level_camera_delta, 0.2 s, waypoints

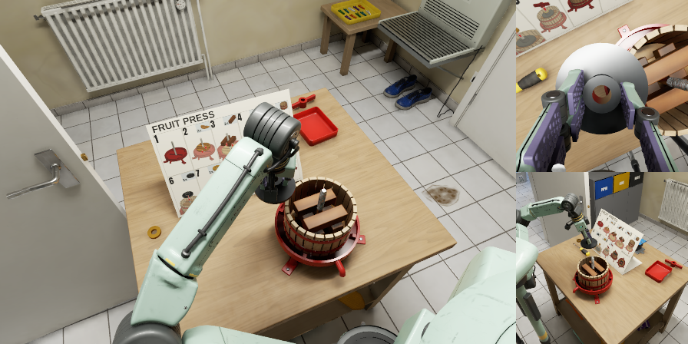R 13 584 422, 2 95 31, 99 1 -11, 35. Base. Camera 857, -3 80 60, 100 4 0

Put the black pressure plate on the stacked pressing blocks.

R538495498500504499490 B500500500
